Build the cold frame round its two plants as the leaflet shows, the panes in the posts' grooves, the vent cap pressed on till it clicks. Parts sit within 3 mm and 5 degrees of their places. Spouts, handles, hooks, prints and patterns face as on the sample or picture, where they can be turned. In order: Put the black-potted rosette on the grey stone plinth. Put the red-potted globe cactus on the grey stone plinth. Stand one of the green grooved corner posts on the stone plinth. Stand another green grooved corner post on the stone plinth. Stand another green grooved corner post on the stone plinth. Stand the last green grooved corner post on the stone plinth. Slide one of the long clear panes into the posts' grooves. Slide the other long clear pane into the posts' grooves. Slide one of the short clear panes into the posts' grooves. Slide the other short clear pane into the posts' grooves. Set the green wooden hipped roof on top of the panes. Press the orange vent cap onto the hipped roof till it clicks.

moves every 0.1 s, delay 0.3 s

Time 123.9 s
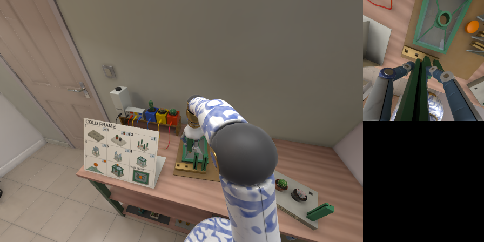C540 R518629363499600501595501469015t500470650i507505647m492505647e526542286

R543510502501505500500
R549512494501505500500
R551513487500505500500
R551513482500505500500
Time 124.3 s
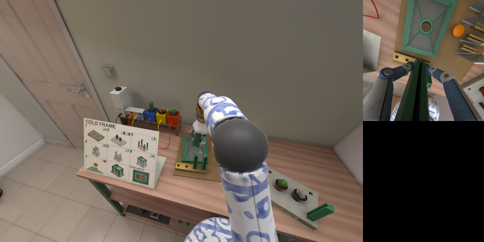C540 R532631370499600501593501464015t500470650i507505647m492504647e530545292

R550513478500505500500
R548513474500506500500
R547513472500506499500
R545513471500505499500e511495493
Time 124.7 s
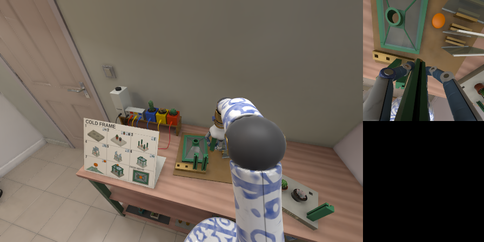C540 R553636364499600502590502457015t500470650i507505647m492504647e537543290

R545513469500505500500e511496494
R544513468500506500500
R543512467500506500500
R542512466500505499500
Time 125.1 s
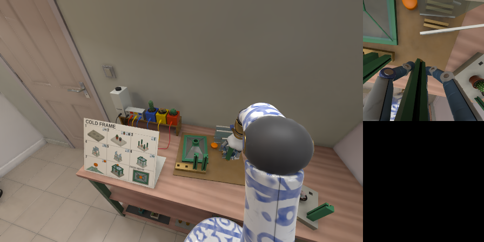C540 R570641354499600502587502450015t500470650i507505647m492504647e542541288

R542513466500505499500
R540512466500505500500
R537511468500505500500
R532510473500504500500
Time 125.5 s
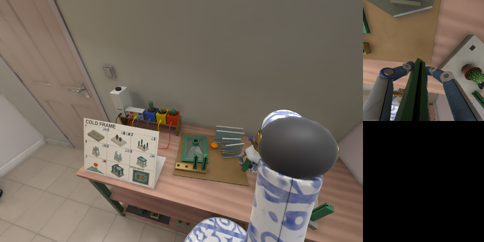C540 R590648339499600503582502443015t500470650i507505647m492504647e549540285

R525508477
R518506484499501499500
R512503489
R506501495
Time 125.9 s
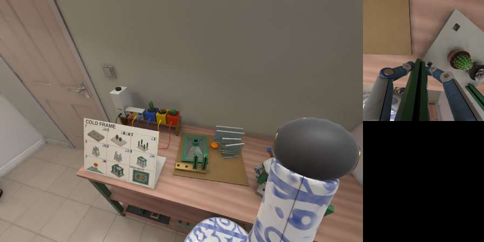C540 R604652327499600503579503438015t500470650i507505647m492504647e554540286

R502500498
hold
hold
R500504500
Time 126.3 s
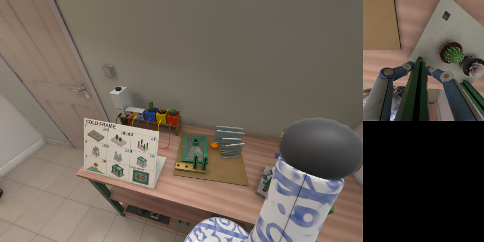C540 R609654322500600502578502438015t500470650i507505647m492504647e557540286

R500508500
R499510501
R499511500501500500500
R499511500
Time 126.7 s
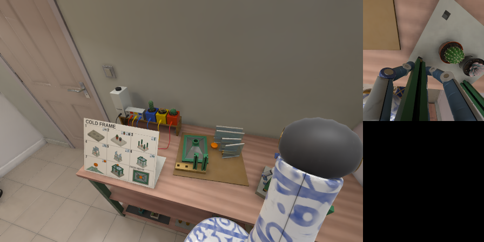C540 R609655322500600502578501438015t500470650i507505647m492504647e557541287

R500511500
R500512500
R500514500i501499499m501499500
R500515500i503499500
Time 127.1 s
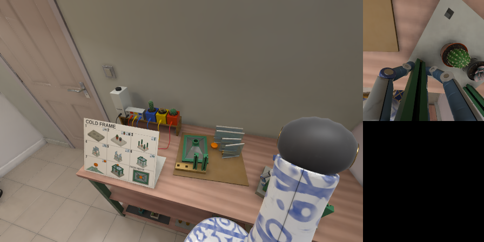C540 R609659323500600503578502438015t500470650i506505647m493504647e558542289

R500514500i504499500m502499499
Ri503497500m502497499
R500512500i502495499m502495498
Ri501494499m501493498
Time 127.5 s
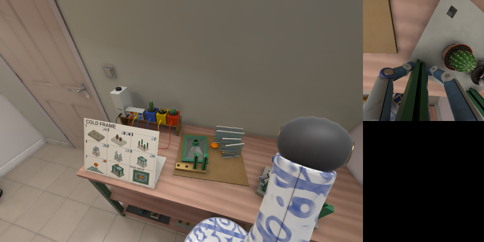C540 R610662323500600504578503438016t500471650i507506647m493506647e560543291

hold
Rt500494499i504502500m496502500
Rm497503500
R500512500t500496498
R500512500499499500500t500493499i504503500m497503500
Rt500492499i502501500m496501500
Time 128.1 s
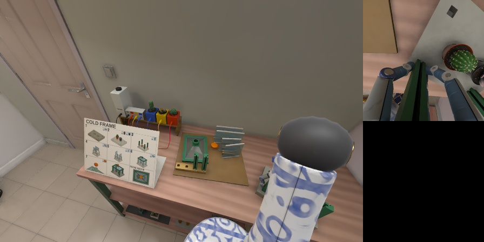C540 R610662323499600504578503438018t500469649i509506646m492506647e560543291

Rt500492499
Rt500492499
Rt500495499m499499500
hold
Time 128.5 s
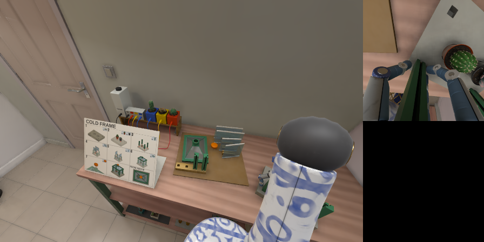C540 R610662323499600504579503438030t500460648i513508647m489508647e560543291

hold
Rt500501500
Rt500501500
hold
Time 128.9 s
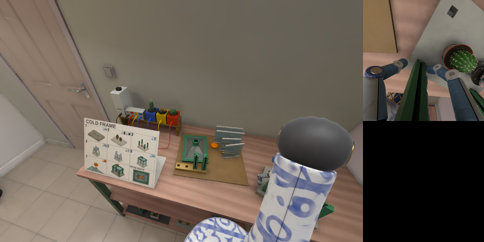C540 R610662323499600504579503438034t500455647i513508647m487508647e560543291

R500511500
R500505500
R500497500
R501482499
R503465499
R502452499
R501449500
R500454501
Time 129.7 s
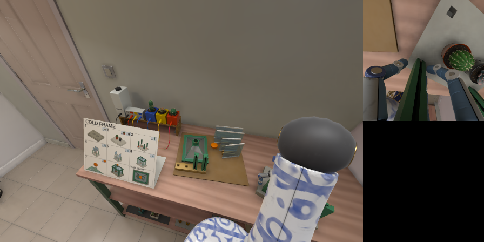C540 R609657322499600503579503438034t500455647i513508647m487508647e558540286

R499461501
R495471503
R489477505499498500500
R480483508499496500500
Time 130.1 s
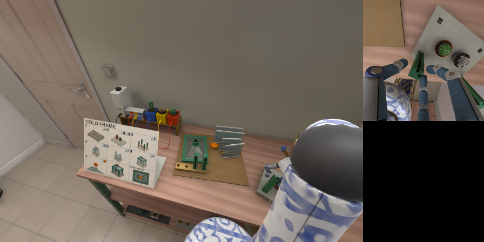C540 R610637322499600503579503438034t500455647i513508647m487508647e554536275

R472487510500495500500
R465491513500494500500
R459494516500492500500
R453498519499491500500
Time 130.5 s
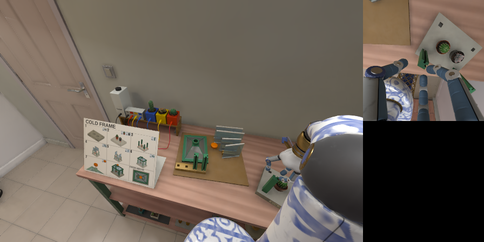C540 R605629324500600503580502440034t500455647i513508647m487508647e552534270

R448500520499490500500
R445503521500490501500
R445504521500490501500
R446505520500491501500
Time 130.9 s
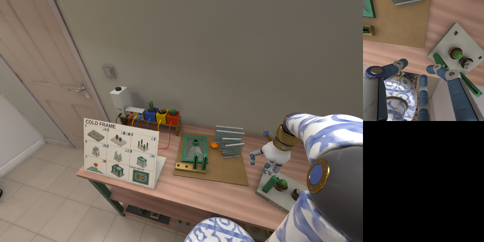C540 R589626330500600502586501449034t500455647i513508647m487508647e550533265

R445505521500490501500
R446505521500490501500
R446505521500490501500
R447505520500491501500
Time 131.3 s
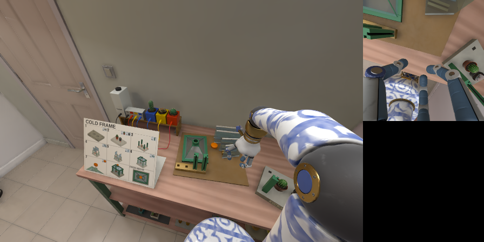C540 R563627340500600501593501463034t500455647i513508647m487508647e545533267

R451505519500491501500
R458504516500493501500
R465503513500495501500
R475502509501497501500
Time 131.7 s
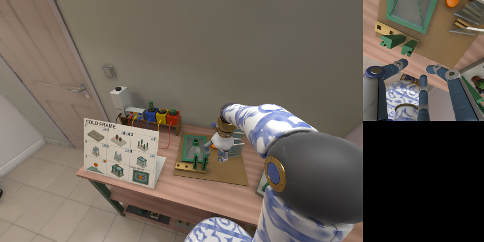C540 R543629348499600501597501475034t500455647i513508647m487508647e541535273

R483502507e490503505
R492501503
R497500501500500500500
hold
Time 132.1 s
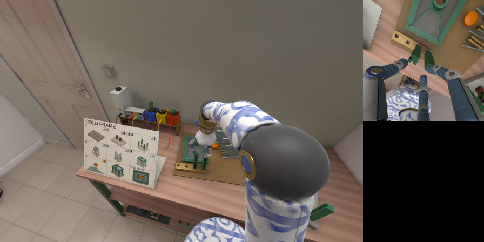C540 R528630353499600500599501483034t500455647i513508647m487508647e536537279

hold
R500511500
R501522500
R501534500500500499500
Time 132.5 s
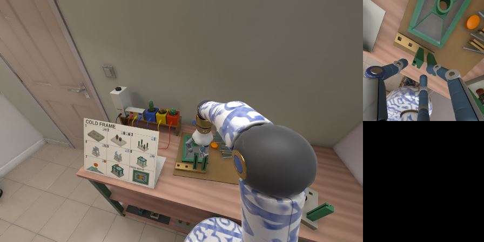C540 R526631354499600501599502484034t500455647i513508647m487508647e534538279

R501540499
R500542499
R499538500
R498532500
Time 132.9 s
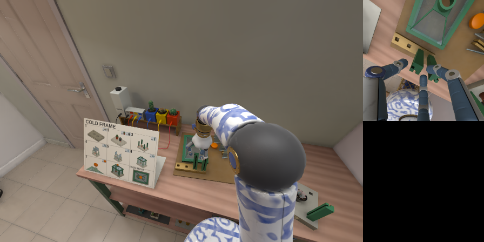C540 R526641354499600500599501484034t500455647i513508647m487508647e531541284

R497526500
R498518500
R499512501
hold
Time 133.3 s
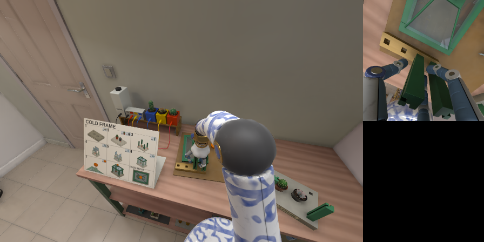C540 R525655354500600500599501484034t500455647i513508647m487508647e529544290

hold
hold
Rt500509500i497497500m504498500
Rt500504502
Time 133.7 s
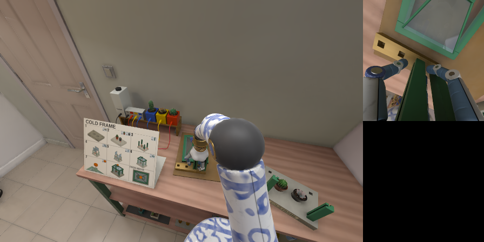C540 R525661355499600501599501484034t500455647i513508647m487508647e528546293

Rt500504502i497498500
R500501500t500504502i496498500m504498500
Rt500506501i496498500m503498500
Rt500508501
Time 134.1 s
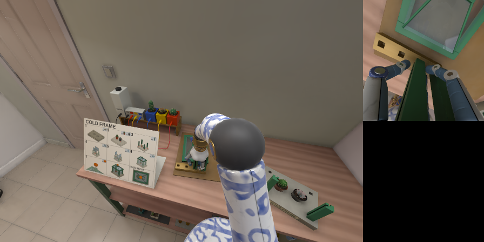C540 R525661355499600501599501484027t500460648i511506647m490506647e528546293

Rt500508500
Rt500509499i497498499m503498499
Rt500510498i496497498m503497498
Rt500511498m504497497
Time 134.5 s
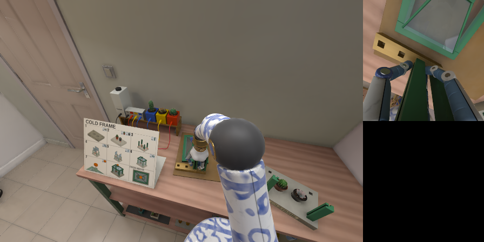C540 R525661355499600501599501484019t500467649i508505647m492505647e528546293

Rt500510498i495496497m504496497
Ri495495497
R501499500m504494497
R501490500i495493496m505494496
R500479500
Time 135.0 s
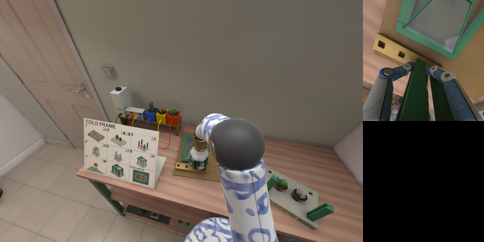C540 R525661355499600501599501484015t500471650i507505647m493505647e528546293

R500465500
R501455501500501500500
R503449503500503500500
R505450506500504500500
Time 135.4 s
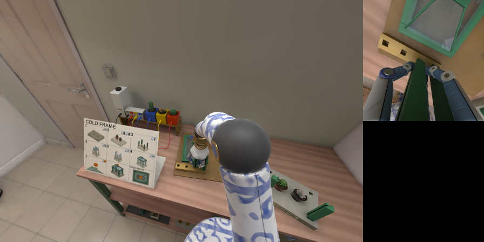C540 R525655355499600501599501484015t500470650i507505647m493505647e529544291

R509457509500504500500
R512468511500503500500
R519481513499503500500
R527493513499503500500
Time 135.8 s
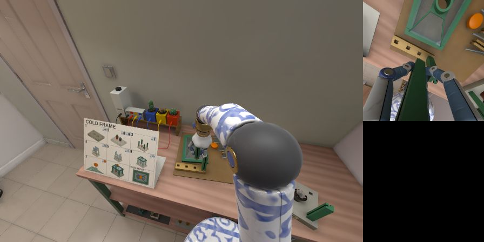C540 R527633357499600501598501479015t500470650i507505647m493505647e533539282

R538500509500504500500
R548502502500504500500
R554502495500505499500
R555503492500505499500
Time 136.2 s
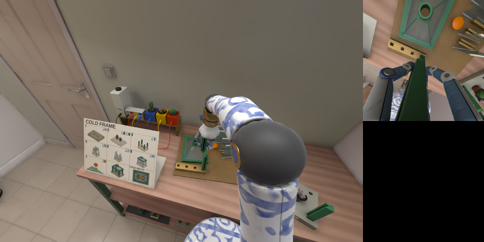C540 R538628361499600501597501474015t500470650i507505647m493505647e536540284

R555503489501505500500
R556503487500505500500
R555502485500505499500
R554503485500505499500
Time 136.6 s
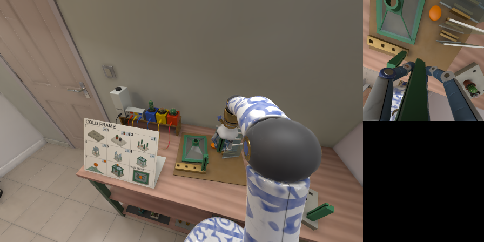C540 R561629358499600501595501468015t500470650i507505647m493505647e542539284

R554503484500505500500
R554503483500505500500
R554502482500505499500
R553502481500505499500
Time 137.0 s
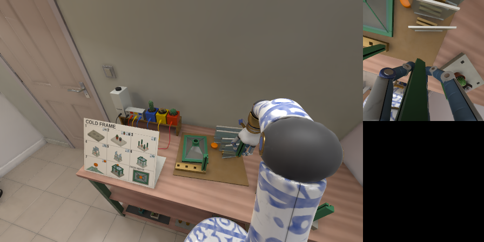C540 R583630352499600501592501461015t500470650i507505647m493505647e548539285

R553503481500505500500
R553503480500505500500
R552503479500505499500
R552503478500505499500
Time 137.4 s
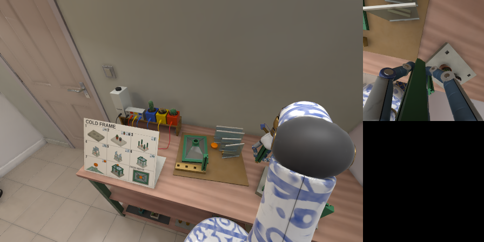C540 R606632344499600502589501454015t500470650i507505647m493505647e556541287

R552503478500505500500
R552503478500505500500
R551506477500505499500
R550509477500505499500
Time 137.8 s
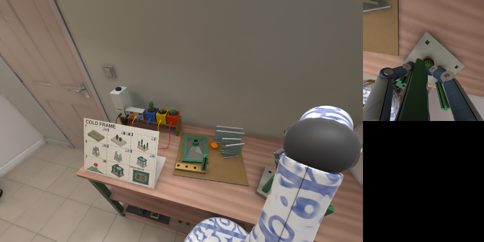C540 R625633336499600502586501449015t500470650i507505647m493505647e562543290

R548513477500505500500
R545516479501505500500e530520508
R538521482501504499500e526520507
R530524486500504499500e523518505
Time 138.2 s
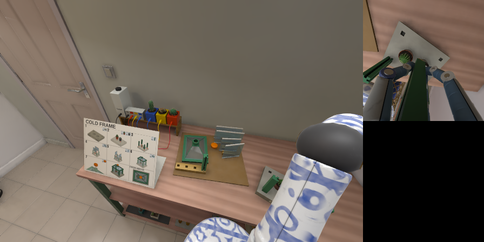C540 R649636326499600501581501442015t500470650i507505647m493505647e578551294

R521527489
R515526492
R507522495500501499500
R503516498
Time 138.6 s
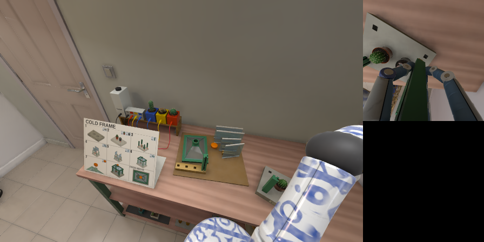C540 R661645320499600502578502438015t500470650i507505647m493505647e587558296

R500508500
R500502500
hold
hold
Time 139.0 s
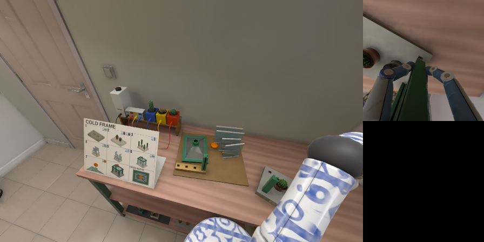C540 R664654318500600502578501437015t500470650i507505647m493505647e591562297

R500504500
R500509500
R500511500
R500511500
R500511500
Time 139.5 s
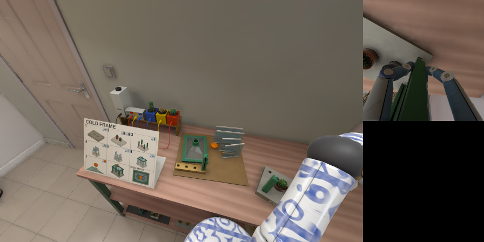C540 R664655318500600502578501437015t500470650i507505647m493505647e592563297

R499512500
R500514500
R500515500
R500515500
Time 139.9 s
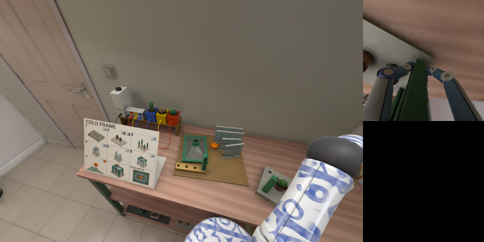C540 R665659318500600502578501437015t500470650i507504647m493505646e593564298

R500516500500500500500
R500516500i501499501m500499501
Ri502499501
Rm501498501
